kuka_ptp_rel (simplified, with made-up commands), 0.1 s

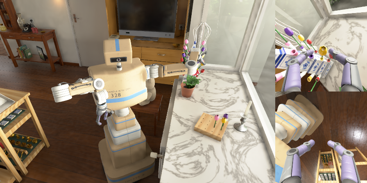R joints 123 31 -89 135 -84 38 -112, 245 -207 236, -15 -5 -99, 62 -78 -5, 36, tips 0 -27 146, 0 26 147. L joints 103 59 66 84 55 -23 -56, -98 894 318, -32 77 -56, 88 2 -47, 43, tips 0 30 146, 0 -29 147. Torso joints 376. Base. Camera 1205 -324 1110, -77 30 -56, 38 92 -2

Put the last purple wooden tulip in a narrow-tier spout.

R: GRIP(35.8)
L: PTP_REL {A1 -0.12, A2 -1.00, A3 0.63, A4 0.41, A5 -1.03, A6 -1.21, A7 0.53}
